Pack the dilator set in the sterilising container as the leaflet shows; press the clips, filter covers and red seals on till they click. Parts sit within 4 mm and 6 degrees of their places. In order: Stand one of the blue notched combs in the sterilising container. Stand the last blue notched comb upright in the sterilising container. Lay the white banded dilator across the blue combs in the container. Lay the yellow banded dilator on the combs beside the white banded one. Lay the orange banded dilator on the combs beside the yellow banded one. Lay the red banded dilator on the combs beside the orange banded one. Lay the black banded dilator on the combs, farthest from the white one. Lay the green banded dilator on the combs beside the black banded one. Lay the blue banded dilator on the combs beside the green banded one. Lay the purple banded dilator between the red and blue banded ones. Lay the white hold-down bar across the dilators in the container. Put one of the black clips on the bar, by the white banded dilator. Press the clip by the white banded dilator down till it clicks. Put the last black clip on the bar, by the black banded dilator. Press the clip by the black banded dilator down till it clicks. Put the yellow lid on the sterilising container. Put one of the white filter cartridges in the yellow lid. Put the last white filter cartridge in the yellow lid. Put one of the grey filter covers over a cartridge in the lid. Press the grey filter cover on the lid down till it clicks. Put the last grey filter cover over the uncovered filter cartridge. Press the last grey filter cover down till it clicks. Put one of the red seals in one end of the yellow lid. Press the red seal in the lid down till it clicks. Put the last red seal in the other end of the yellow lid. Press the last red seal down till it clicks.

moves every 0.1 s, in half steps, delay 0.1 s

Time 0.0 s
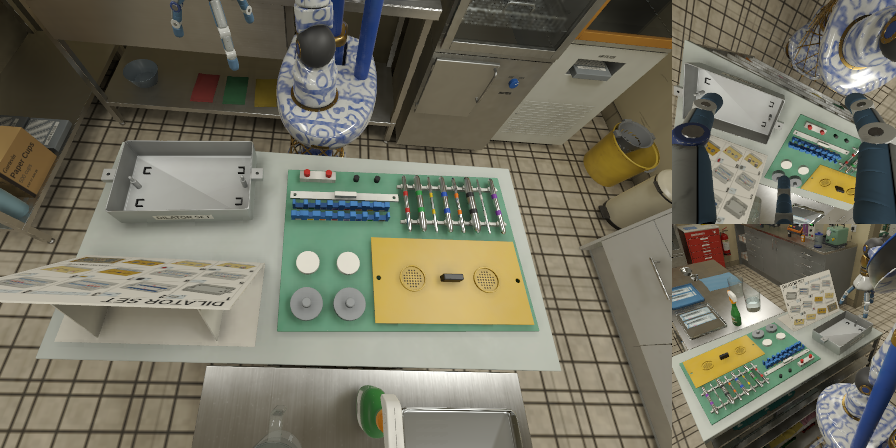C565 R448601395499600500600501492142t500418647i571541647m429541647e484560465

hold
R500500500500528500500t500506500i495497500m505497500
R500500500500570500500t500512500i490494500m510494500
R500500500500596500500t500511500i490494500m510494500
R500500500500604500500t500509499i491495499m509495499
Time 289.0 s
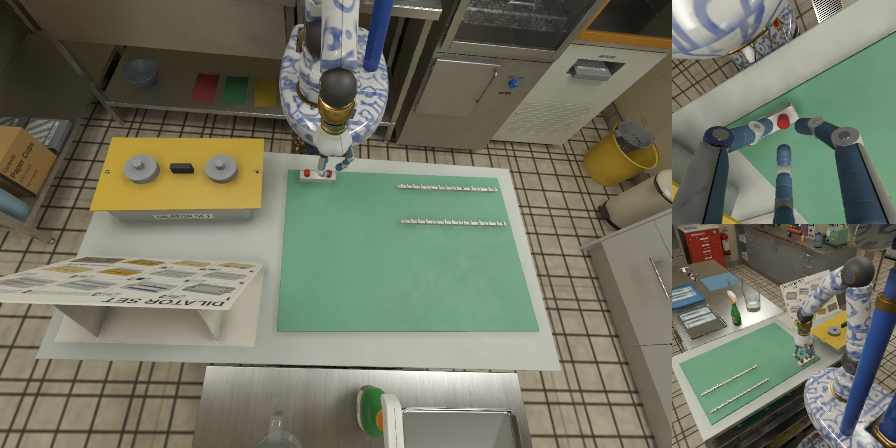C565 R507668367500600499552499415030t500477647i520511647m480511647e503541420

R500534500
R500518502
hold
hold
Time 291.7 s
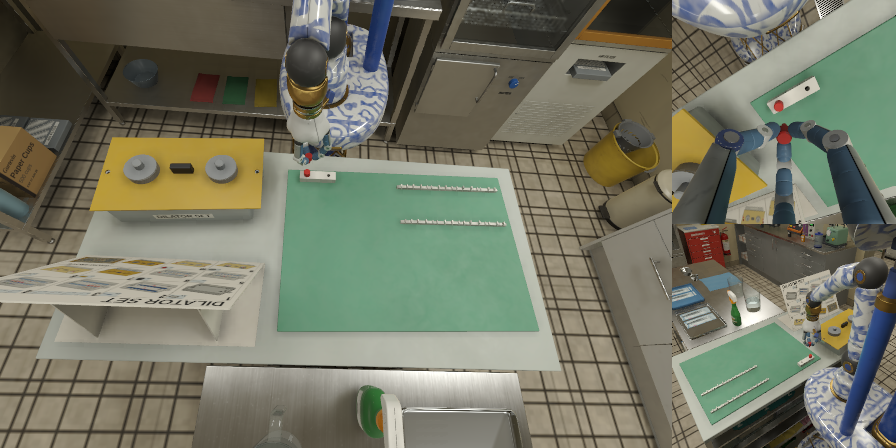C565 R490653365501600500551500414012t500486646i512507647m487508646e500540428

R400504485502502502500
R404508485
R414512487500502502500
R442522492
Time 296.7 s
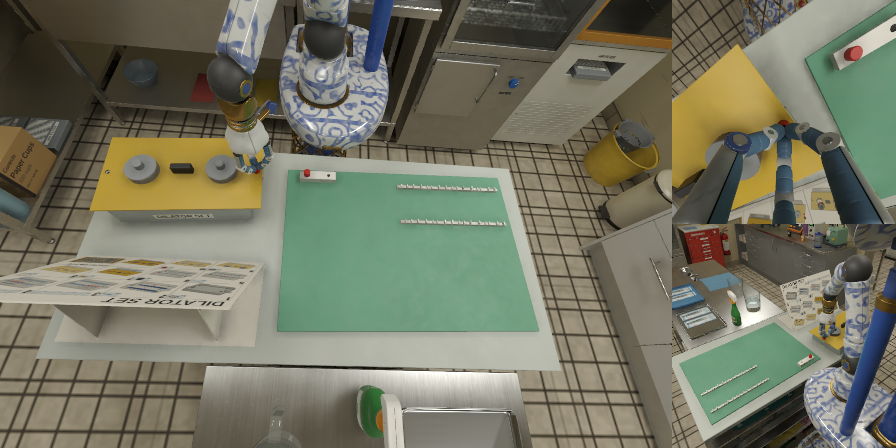C565 R460659361500600502549502413002t500493647i508505648m491506647e493544412

R500520498t500507496i490494494m508494495
R500524498t500506496i491494495m507495495
R498526498i490494495m508495495
Rt500508496i488493493m509494494
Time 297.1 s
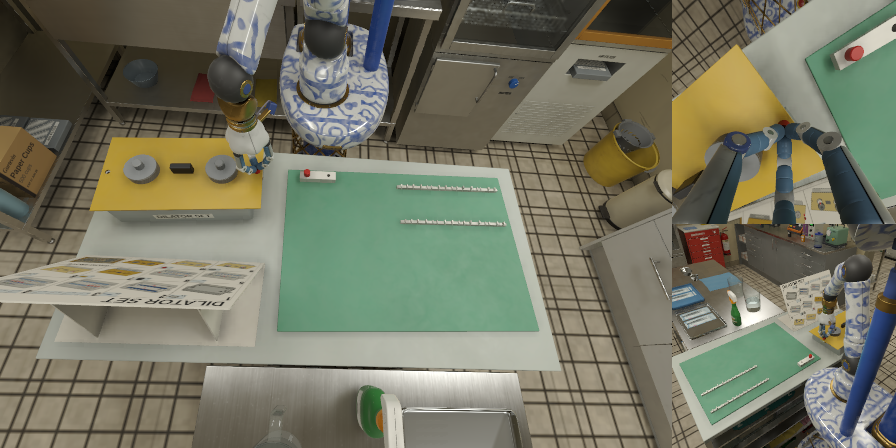C565 R460659361500600502549502413003t500492646i508505647m491506647e493544411

R498526498t500509496m511493494
Ri486492492m512493493
Rt500510495i485491491m513492492
hold
Rt500512494i483490490m515491491
R499520496t500513494i482489489m516490490
R499500496
R504482499500496498500t500512493
R523474504500486498500t500504496i491495493m508495494
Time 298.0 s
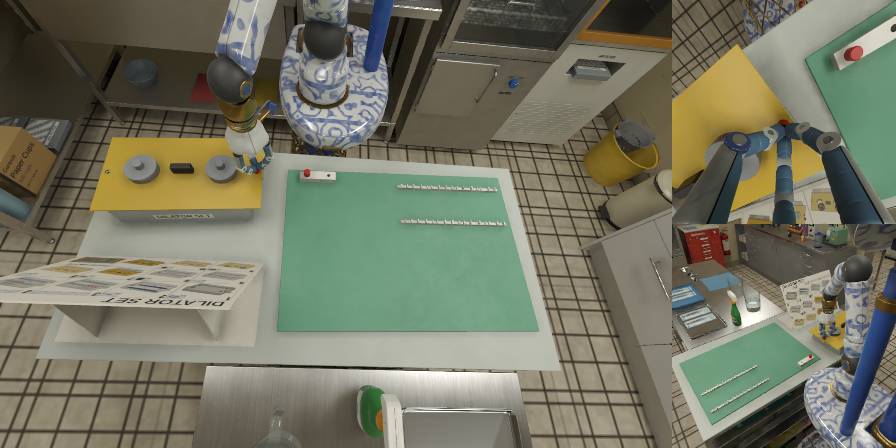C565 R460659360500600502550502413000t500494646i506504647m494504645e493544412

R541476511500476500500t500490500i506503499m493504500
R542486509498470500500t500484501i513508500m487508502
R538494507498466500500i513508501m487508502
R534498508500464500500m491505502
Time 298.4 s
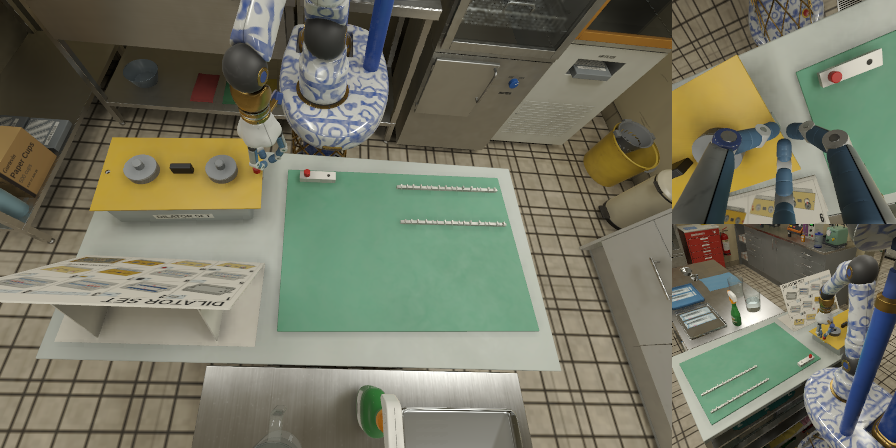C565 R468654362500600501565501424017t500482646i513508645m486508646e496542418

R534500508500464498500
R534500508500464498500t500499500
R534500508500466500500
R534500506500466500500
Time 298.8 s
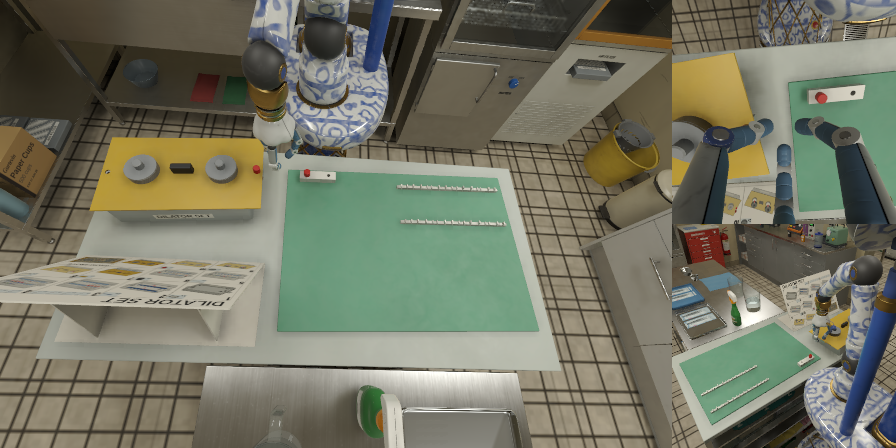C565 R476654364500600501584501446029t500477646i520512646m480512647e497541423

R534502508500464498500
R534504508498464498500
R534508508498466500500
R534510506500466500500
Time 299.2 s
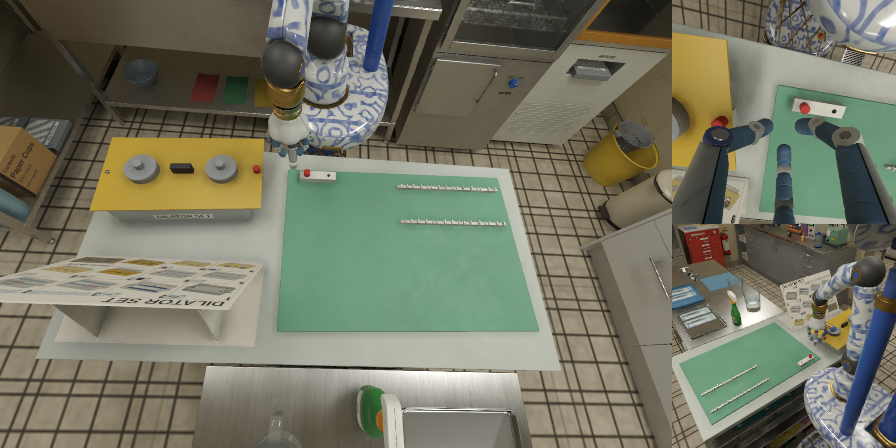C565 R484655366500600500595500470030t500477646i520512646m480512647e499540426

R532516507500464500500
R528522507500464500500
R523530506500470498500
R515536503500482498500
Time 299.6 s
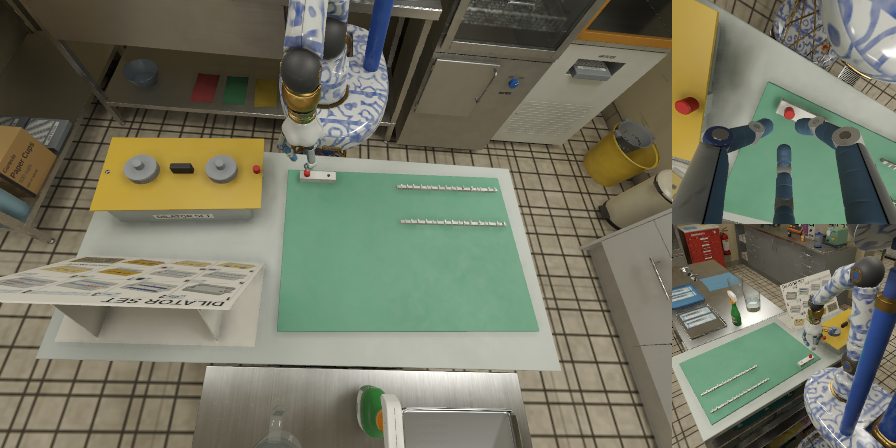C565 R490659367499600500600501497030t500477646i520512646m480512647e500540426

R506534501
R502520502
R500506502498500500500
R500500500
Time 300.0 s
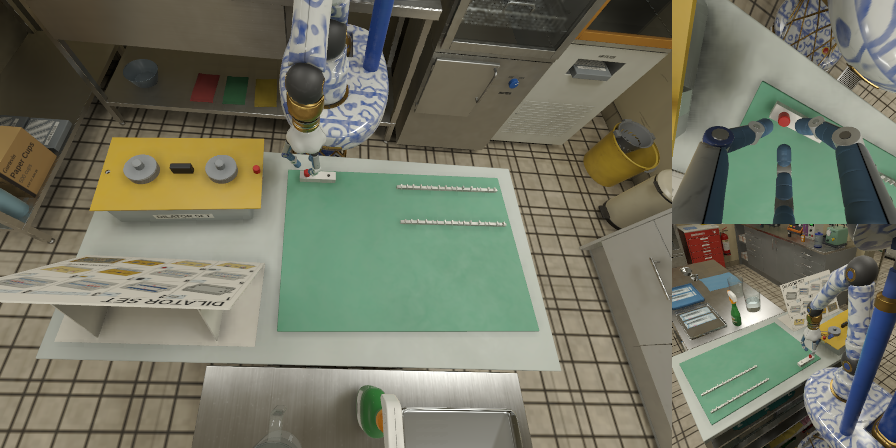C565 R492665367500600500600500503030t500477646i520512646m480512647e500541420

hold
hold
hold
hold
R500518500502500500500
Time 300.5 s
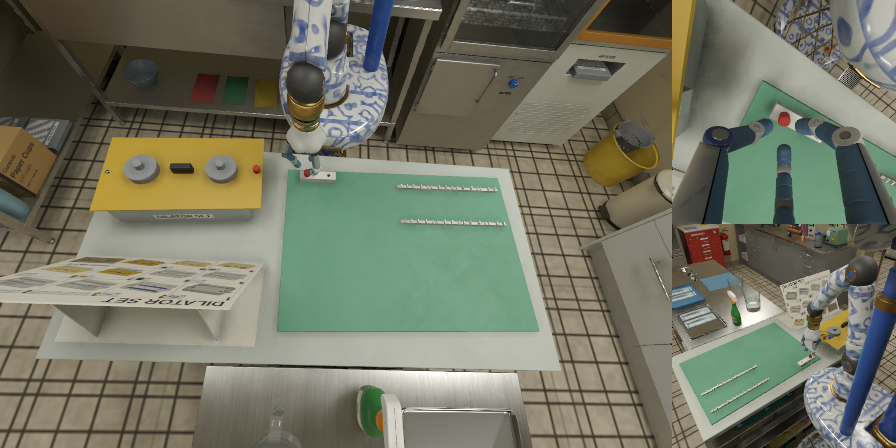C565 R492665367500600499600500503030t500477646i520512646m480512647e500541421

R500536500
R500540500
R500534502
R500520500
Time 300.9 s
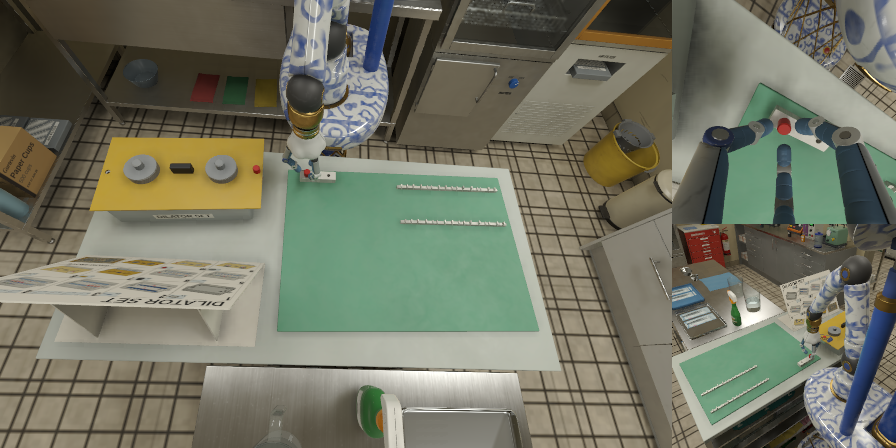C565 R492671367500600500600500503030t500477646i520512646m480512647e500543414

hold
hold
Rt500502500i498499500m503498500
Rt500505500i496498500m504497500
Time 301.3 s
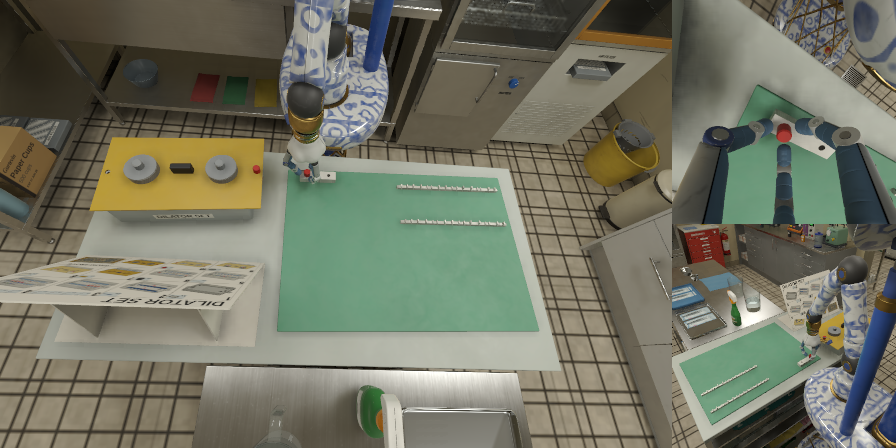C565 R492674367500600500600500503030t500477646i520512646m480512647e499543412

Rm505497500
Rt500505500i496498500m505497500
Rt500505500i496498500m505497500
Rt500505500i496498500m505497500
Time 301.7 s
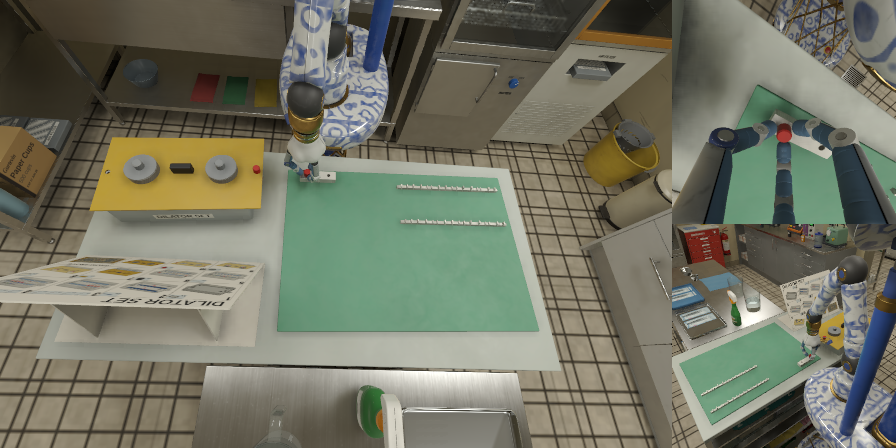C565 R492674367500600500600500503020t500482646i516510646m485509647e499543412

Rt500505500i496497500m505497500
Rt500502499i497498499m504498498
Rt500506496i492495495m509495494
Rt500510494i487492492m514492491
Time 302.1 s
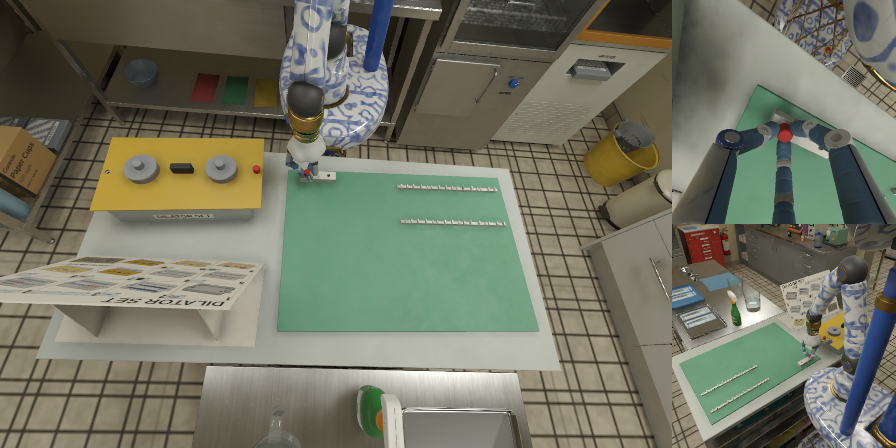C565 R492674367500600500600500503014t500485647i514509647m488507648e499543412

Ri487492492
hold
hold
R500478500
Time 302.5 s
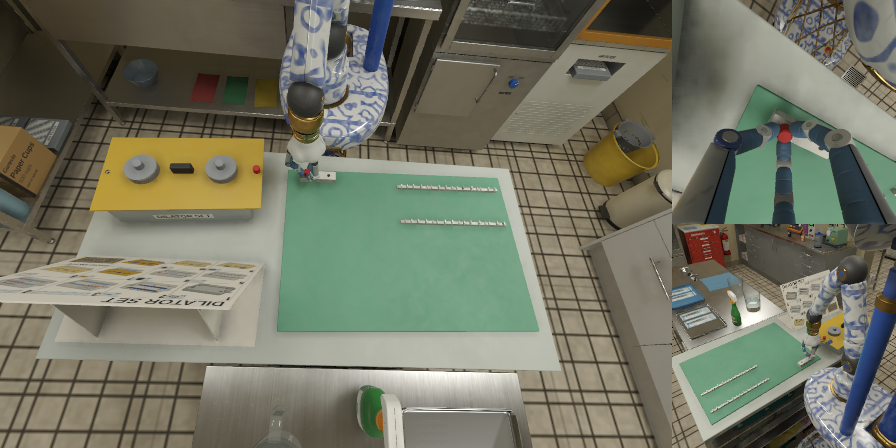C565 R492674367500600500600500503012t500486646i513508646m488506646e499543412

R498454500
R492432501
R482416501
R459416499
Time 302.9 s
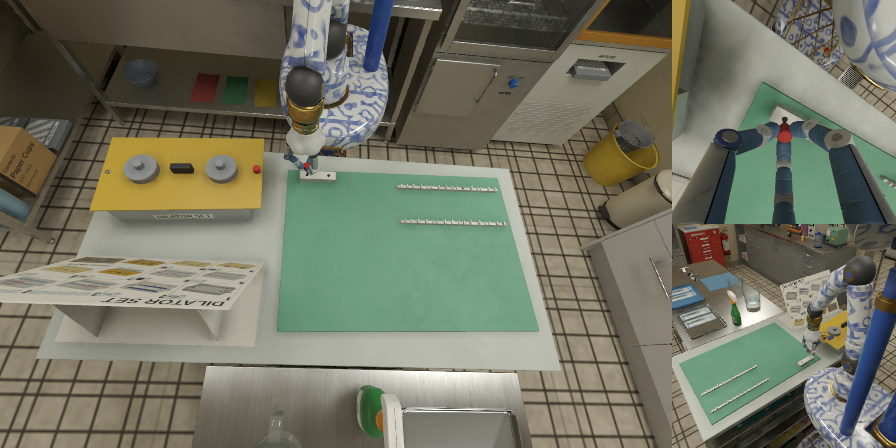C565 R491665367500600500600500503012t500486646i513508646m488506646e500541421

R437426499
R416446499
R405466501502502502500
R398482500
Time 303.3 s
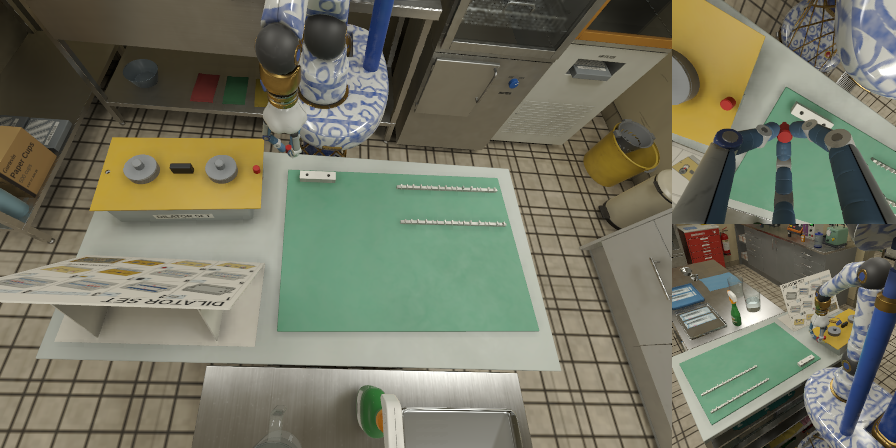C565 R478648367500600500600500502012t500486646i513508646m488506646e499540431

R394494501
R394500501
R394500501
R392500499
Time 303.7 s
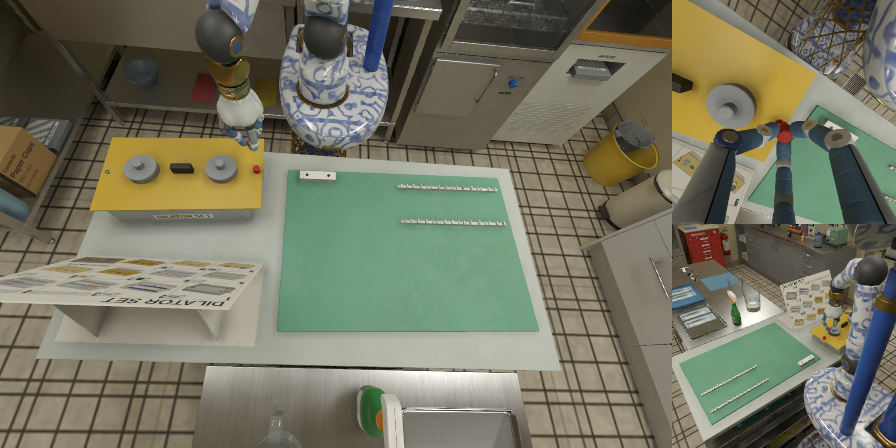C565 R455646368500600501600500502012t500486646i513508646m488506646e495541424

R392502499500502502500
R396502496
R393502495
R395502494
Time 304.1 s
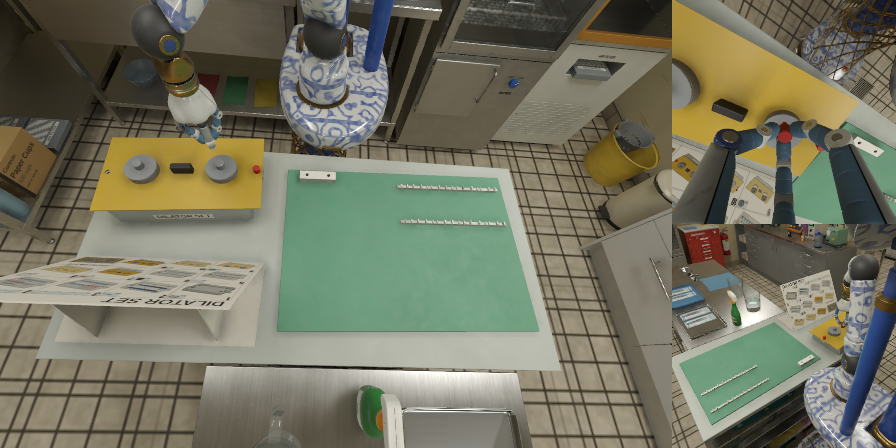C565 R432646368500600501600500501012t500486646i513508646m488506646e486544413

R395500492
R394500489500502502500
R396502484
R396502478e437554456
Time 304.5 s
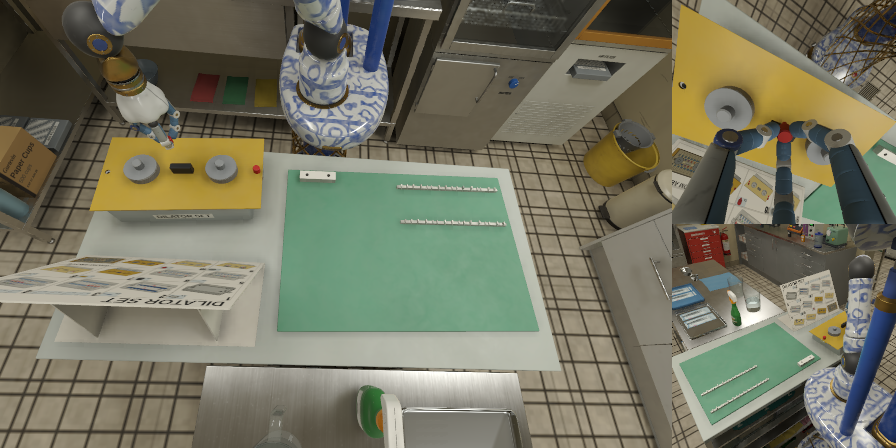C565 R408646366500600502600500500012t500486646i513508646m488506646e473552403

R398502474
R399506467
R402512465501502504500
R413526467
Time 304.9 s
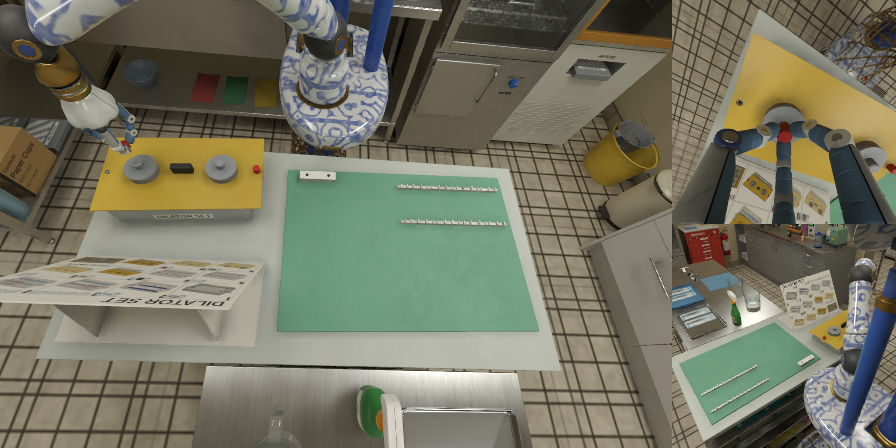C565 R386646361500600503600500500012t500486646i513508646m488506646e457566394

R432540472498500502500
R458546483
R482544493
R497526496
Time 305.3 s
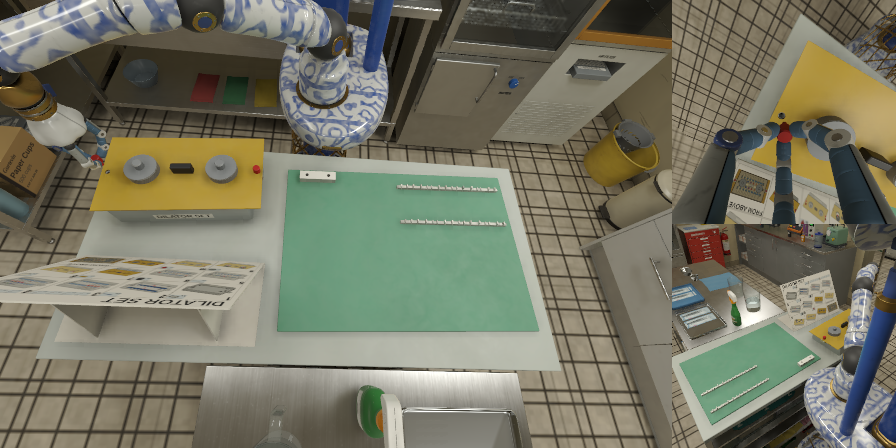C565 R370654355499600504600501499012t500486646i513508646m488506646e443584390

hold
hold
hold
hold
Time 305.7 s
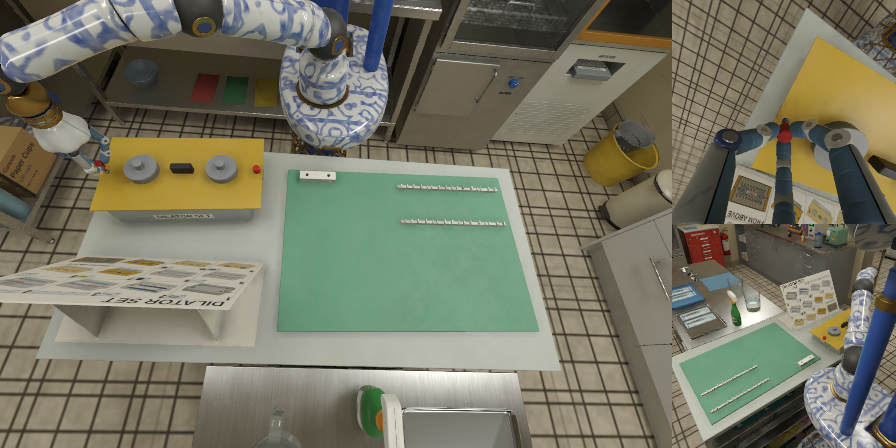C565 R370657355498600503600502499012t500486646i513508646m488506646e443585390

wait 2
R500502500500500498500
R500506500498500498500
R500508500498500498500
R500508502
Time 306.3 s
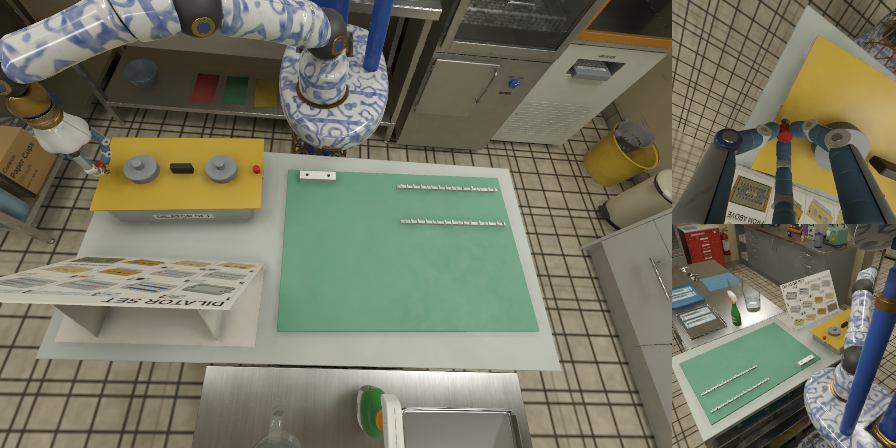C565 R370658355499600502600501499012t500486646i513508646m488506646e442585390

R500510500
R500510500
R502508500
R500508500
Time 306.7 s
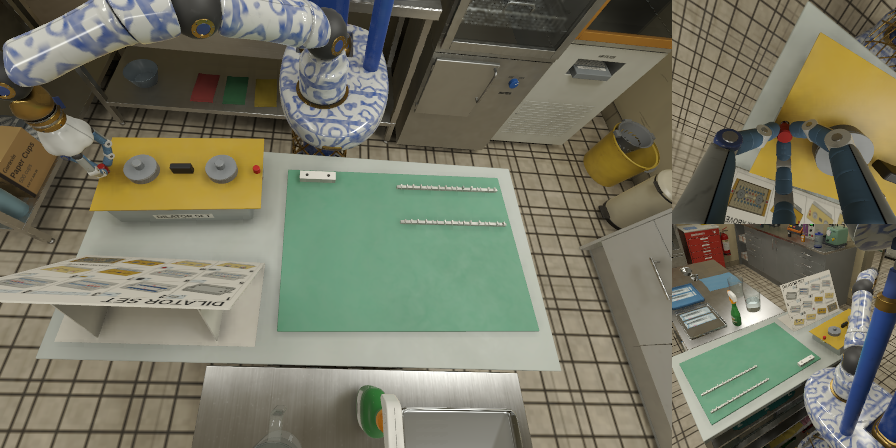C565 R370660355500600502600500499012t500486646i513508646m488506646e442586390

R500508500
R500508500
R500508500
R500510500
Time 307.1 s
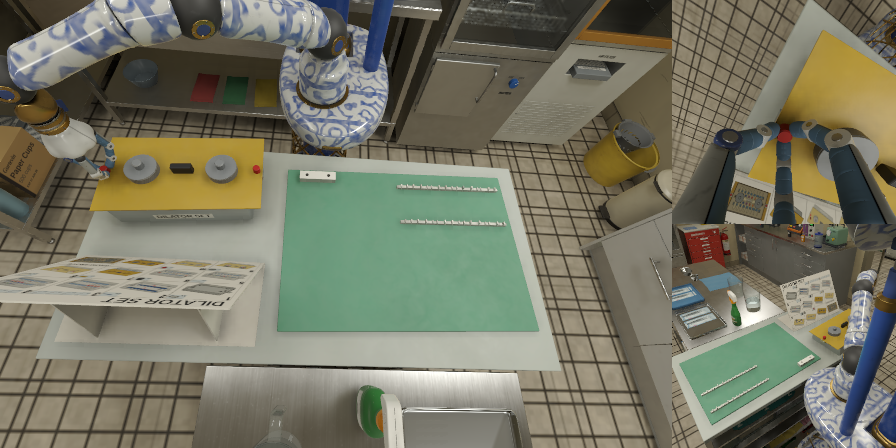C565 R370662355500600502600500499012t500486646i513508646m488506646e442586390

R500500500
hold
hold
hold
hold
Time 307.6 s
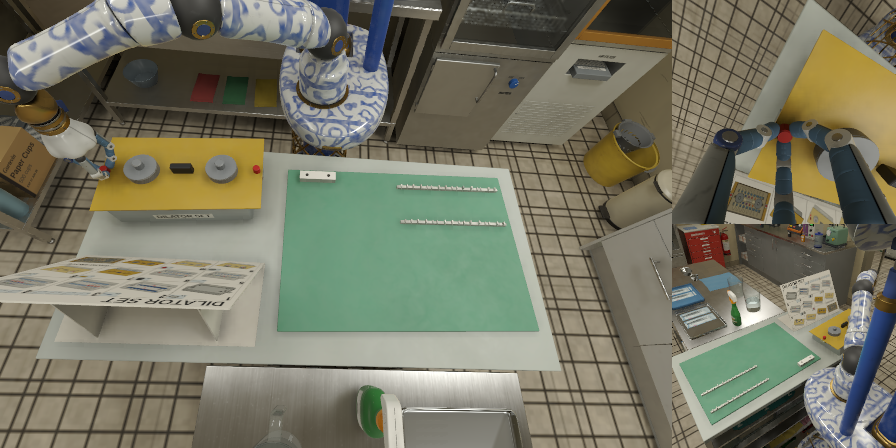C565 R370662355500600502600500499012t500486646i513508646m489506646e442586390

hold
Rt500509496i489493494m511493494
Rt500504498i495497497m505497497
Rt500499500i501500500m500501500
Rt500499500i501500500m499501500
Rt500498500i501501500m499501500
Rt500498500i501501500m498501500
Rt500498500i502501500
hold
Rt500499500i501500500m497501500
R500492500t500499500m498501500
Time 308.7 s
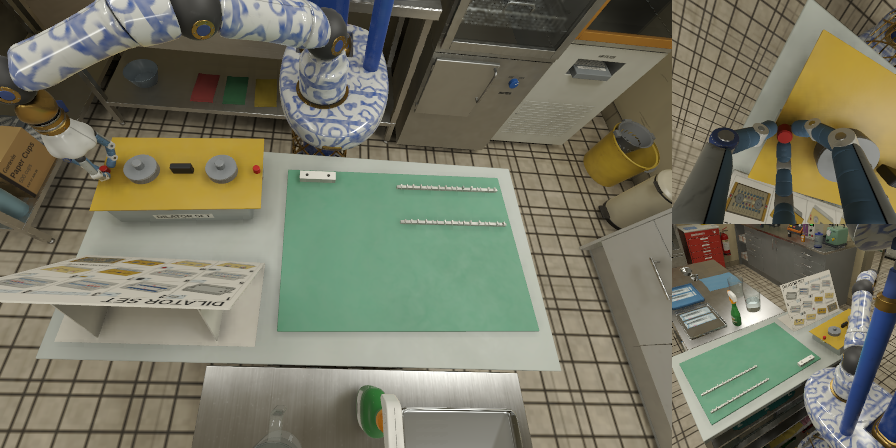C565 R370662355500600502600500499019t500482646i516510646m486508647e442586390

R500482500t500500501m501500500
R500478502t500504500i496498500m505498500
R500482502t500505500
R500490502t500505500m505497500
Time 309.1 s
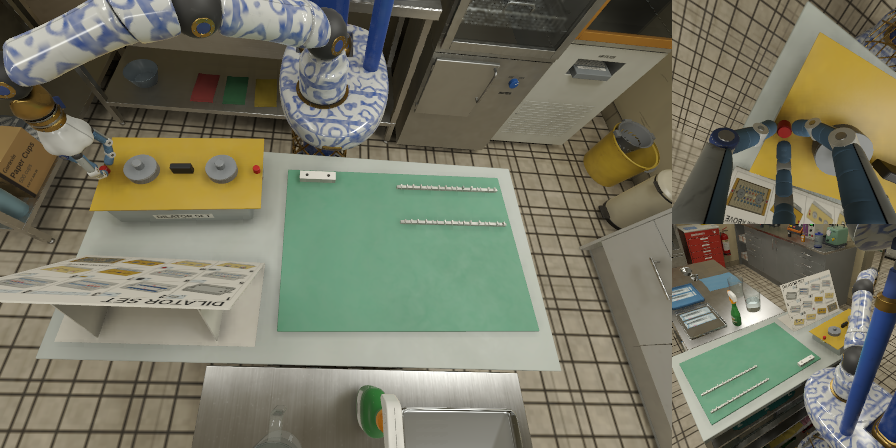C565 R370659355500600502600500499019t500483647i516509646m486508647e442585390

Rt500505500i496498500m505497500
R502502500t500505500i496498500m505497500
R502506500t500505500i496498500m505497500
R500510500t500505500i496498500m505497500
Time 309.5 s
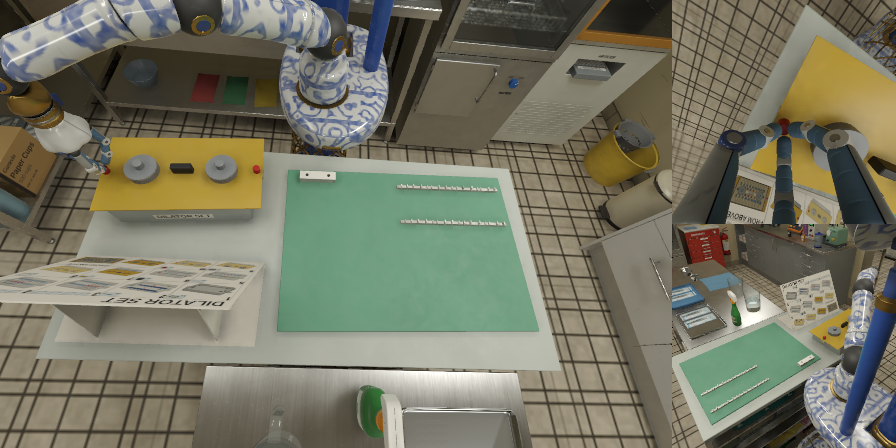C565 R370658355500600502600500499006t500489647i511507646m492505647e442585391

R500510500t500505500i496498500m501499499
R500514502t500500499i496498500m501499499
R500520500t500504497i496497497m507495496
R500524500t500506497i493495496m510494495
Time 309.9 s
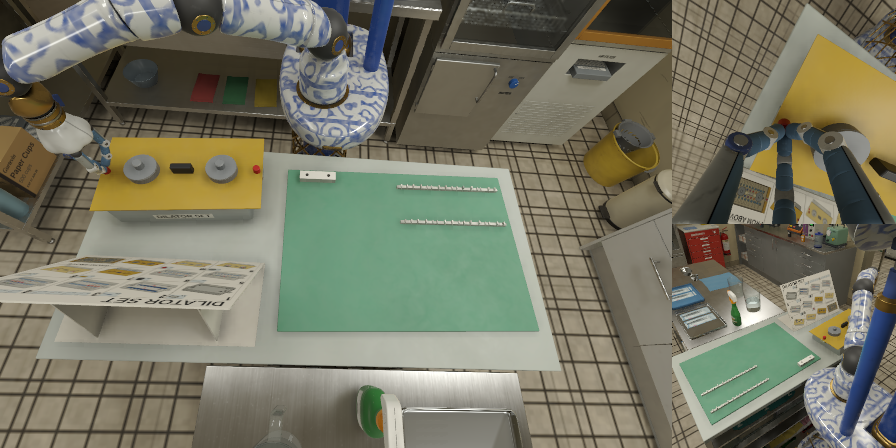C565 R370659355499600502600501499002t500492647i509506647m493505648e442585391

R498528500t500507497m510494495
R498530500i493496496
R498536500
hold
